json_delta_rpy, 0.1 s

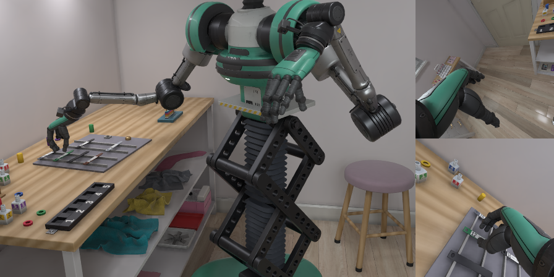R 508 -541 55, 2 -4 -100, 55 -83 4, 20, tips 15 29 124, 24 64 125, 6 65 125, -10 40 66, -21 39 60. L 322 404 333, 0 0 -100, -100 0 0, 96, tips 15 12 123, 21 -106 124, 4 -106 125, -13 -107 122, -28 -104 102. Base. Camera 1012 1027 576, -58 -75 -31, -79 62 -4

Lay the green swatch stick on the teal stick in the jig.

{"right": {"position": {"x": -0.4, "y": 0.3, "z": -6.0}}}
